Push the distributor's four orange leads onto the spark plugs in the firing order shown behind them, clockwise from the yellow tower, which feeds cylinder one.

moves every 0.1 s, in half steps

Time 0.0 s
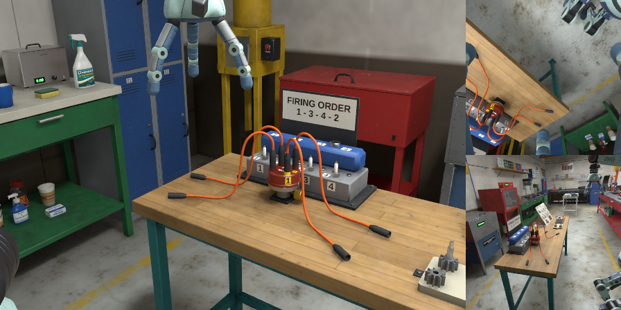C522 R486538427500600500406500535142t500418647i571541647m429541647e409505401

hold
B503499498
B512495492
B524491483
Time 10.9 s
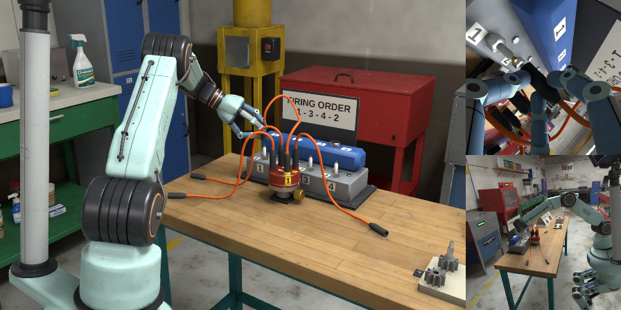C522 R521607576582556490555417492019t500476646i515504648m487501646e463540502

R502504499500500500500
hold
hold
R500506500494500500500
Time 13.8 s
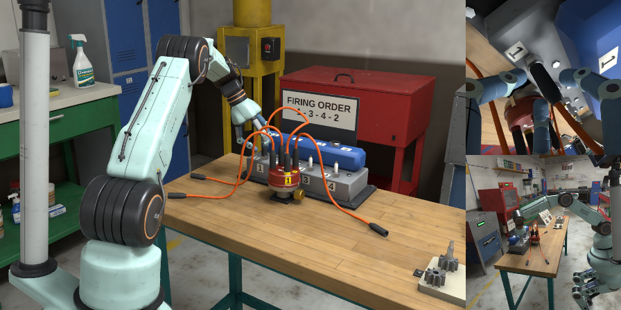C522 R522618575539592491591460490038t500472646i524515646m477510646e474541499

R513476501517502573500i499499500
R509484501511500551500m500501500
R503494501506500528500i499499500
hold
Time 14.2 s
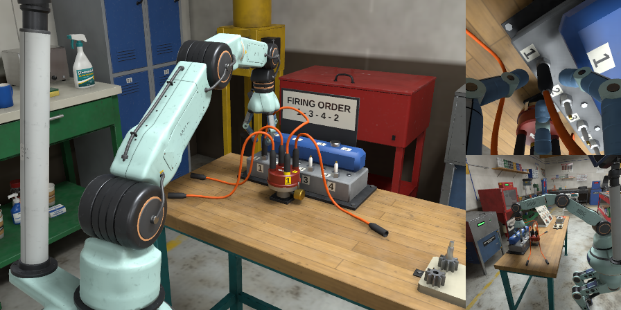C522 R523615575501600501599500487037t500474646i523514646m477512646e485544497

hold
hold
hold
R502502499
R501502497498500501500
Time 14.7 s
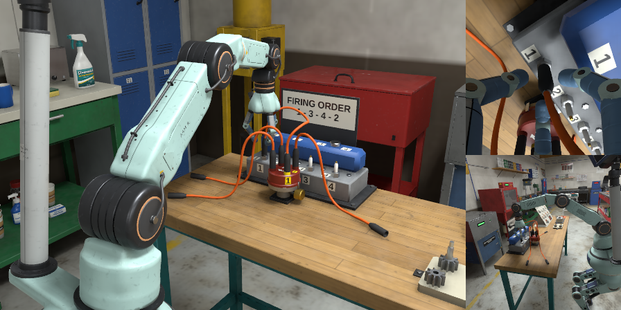C522 R523615575500600500599500487037t500474646i523514646m477512646e485544497

hold
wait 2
R502502499t500504500i496498500m504499500
R504502500
R506502500t500504500i496498500
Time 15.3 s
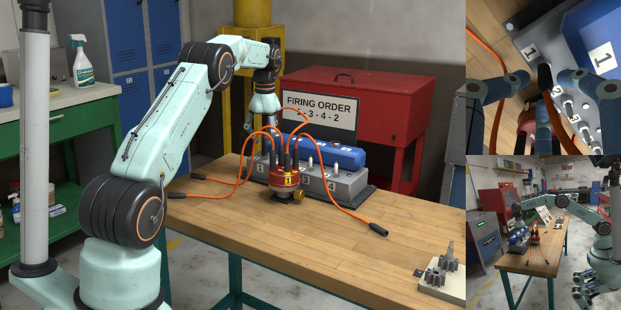C522 R523615575500600500599500487033t500475646i521513646m479512646e485545498

R506502498t500504500i496497500m503498500
Rt500504500i496497500m503498500
Rt500504500i496497500m503498500
Rt500504500i496498500m503498500
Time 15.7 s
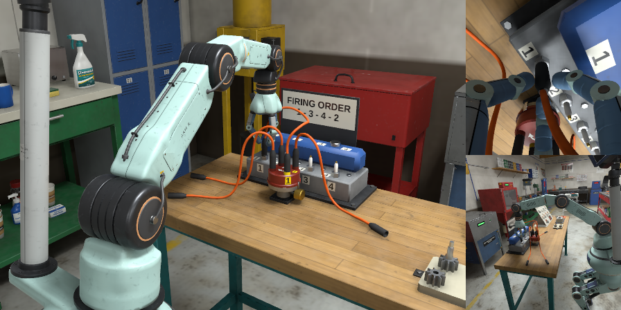C522 R524616575500600500599500487022t500481646i516509646m483510646e486545498

Rt500504500i496498500m503498500
Rt500504500i496498500m503498500
Rt500499500i500499500m504498500
R498504501
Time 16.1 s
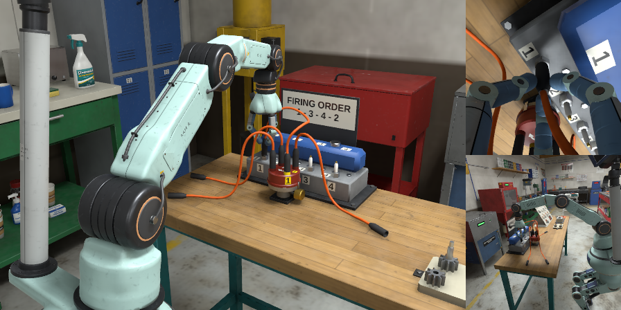C522 R524616575500600500599500487017t500483647i514508647m486508646e486545498

R496508501i501500499m504498500
R496510501
R498512501m504498500
R500516500t500505498i494496497m505497497
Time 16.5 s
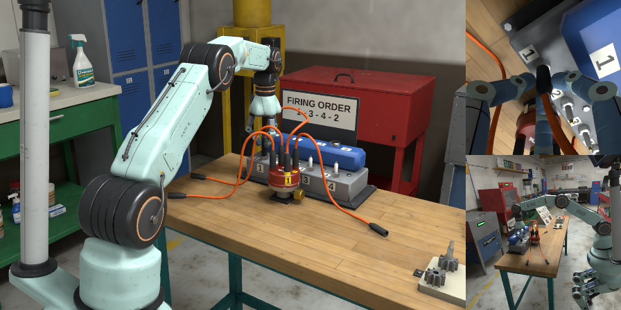C522 R524618575500600500599500487017t500482647i516509647m489507647e486545498

R501516502t500515493i481489489m517490488
R501516502t500523487i471484480m527484478
R500516500t500524486i470483477m529484476
hold
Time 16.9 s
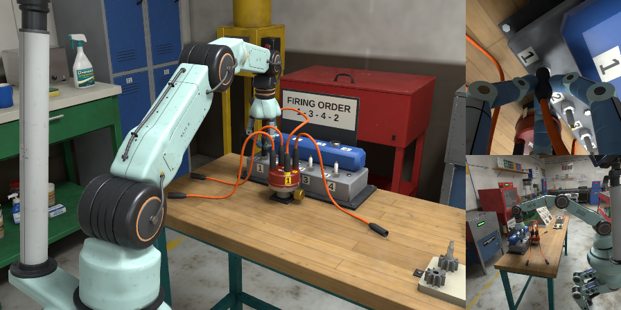C522 R524620575500600500599500487010t500486645i512508645m490504645e486546498

R501512502t500522487m529486477
Ri472482478
Rm529487477
hold
R501516502
